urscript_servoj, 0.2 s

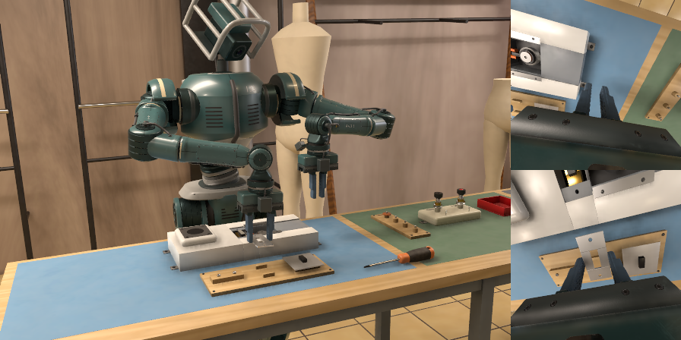R joints 79 18 -93 85 -102 85 -112, 483 -52 85, 3 -5 -100, 1 100 -5, 43. L joints 64 53 -71 129 77 -97 73, 342 185 135, -1 -1 -100, -1 100 -1, 17. Torso joints 456. Base. Camera 1665 -469 556, -92 32 -23, 34 94 -3
servoj([1.3865, 0.3190, -1.6297, 1.4807, -1.7797, 1.4798, -1.9530]) # right
rq_move(155) # right
servoj([1.1173, 0.9268, -1.2449, 2.2450, 1.3455, -1.6911, 1.2695]) # left
rq_move(216) # left
set_torso([0.456])
set_base([0.000, 0.000, 0.0000])

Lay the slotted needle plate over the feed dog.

servoj([1.4006, 0.3486, -1.6645, 1.7067, -1.8013, 1.5597, -1.7557]) # right
rq_move(177) # right
